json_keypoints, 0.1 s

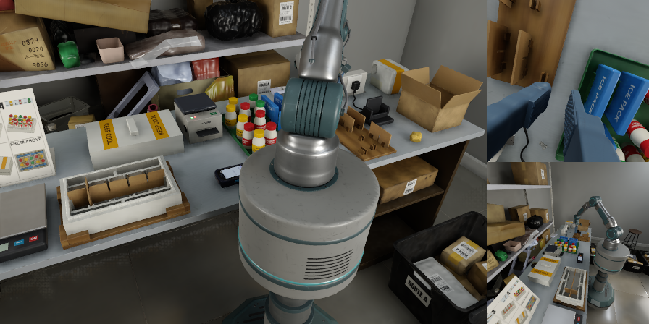R 546 -307 170, 0 1 -100, -17 98 1, 23. Base. Camera -651 340 790, 79 -21 -58, -25 -97 1
{"arm": {"points": [546.5, -309.0, 290.2, 550.1, -328.5, 169.9, 542.6, -286.1, 170.6]}, "base": [0.0, 0.0, 0.000]}

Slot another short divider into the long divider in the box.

{"arm": {"points": [561.5, -360.1, 281.6, 565.4, -380.7, 161.5, 557.9, -338.4, 161.7]}, "base": [0.1, 0.0, 0.000]}
